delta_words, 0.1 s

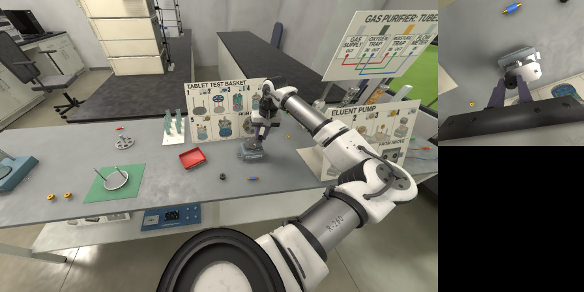R 186 441 486, 0 100 0, -100 0 1, 25. Base. Camera 558, 0 72 70, 100 0 0

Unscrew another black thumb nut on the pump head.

R right 1 down 1 open 15 B500500500
